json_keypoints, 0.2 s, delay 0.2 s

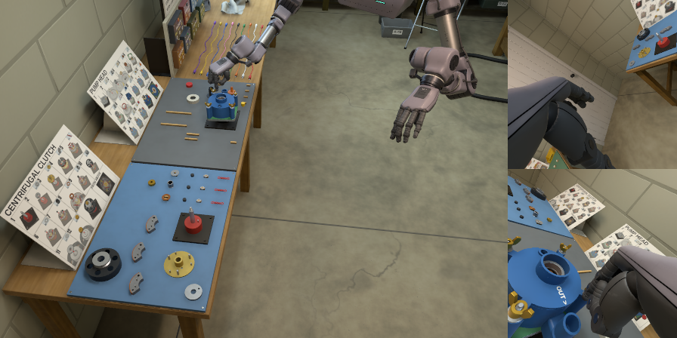R 384 -497 126, 27 -10 -96, 90 -33 29, 0, tips 21 44 81, 20 46 124, 5 43 74, -11 40 66, -27 38 60. L 522 386 407, 26 20 -94, -95 24 -21, 96, tips 15 12 123, 26 -105 124, 5 -106 125, -16 -106 122, -40 -102 103. Base. Camera 1569 616 1213, -57 -43 -70, -61 80 0
{"right": {"points": [350.7, -485.1, 240.4, 374.6, -494.0, 122.7, 392.5, -500.6, 128.5], "thumb": [20.8, 43.7, 80.7], "index": [20.3, 45.5, 123.9], "middle": [5.0, 43.4, 74.2], "ring": [-11.3, 39.9, 66.4], "little": [-27.1, 37.7, 59.9]}, "left": {"points": [490.1, 362.3, 520.2, 466.8, 400.4, 394.6, 576.6, 372.3, 419.3], "thumb": [15.0, 12.0, 123.1], "index": [25.9, -105.4, 124.4], "middle": [5.0, -106.2, 125.3], "ring": [-16.1, -106.3, 121.7], "little": [-39.7, -102.0, 103.2]}, "base": [0.0, 0.0, 0.000]}

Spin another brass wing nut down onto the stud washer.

{"right": {"points": [362.1, -495.4, 254.3, 386.2, -504.1, 136.7, 404.2, -510.6, 142.6], "thumb": [21.3, 43.5, 80.3], "index": [20.2, 46.4, 124.5], "middle": [5.0, 43.1, 74.6], "ring": [-11.2, 39.9, 66.4], "little": [-27.0, 37.7, 59.8]}, "left": {"points": [490.6, 362.5, 520.5, 467.4, 400.6, 394.9, 577.2, 372.5, 419.7]}, "base": [0.1, 0.1, 0.000]}
